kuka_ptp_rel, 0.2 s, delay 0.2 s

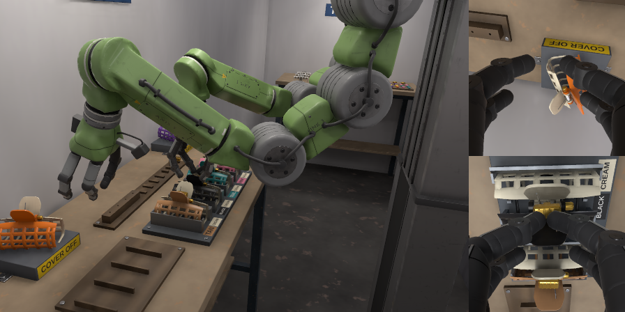R joints -37 -1 50 64 120 148 -23, 437 71 958, 0 0 -100, -100 0 0, 0, tips 18 -8 146, 18 8 146, -18 29 147, -18 -29 146. L joints 25 4 35 86 143 142 21, 547 332 1019, 35 -16 -92, 0 98 -17, 20, tips 19 18 147, 18 -18 147, -18 -40 147, -18 41 147. Torso joints 792. Base. Camera 127 899 1333, 23 -91 -35, -96 -26 4

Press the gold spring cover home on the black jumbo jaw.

R: PTP_REL {A1 -0.02, A2 -0.05, A3 -0.91, A4 0.54, A5 0.73, A6 -0.92, A7 0.75}
R: GRIP(0.0)
L: GRIP(20.2)
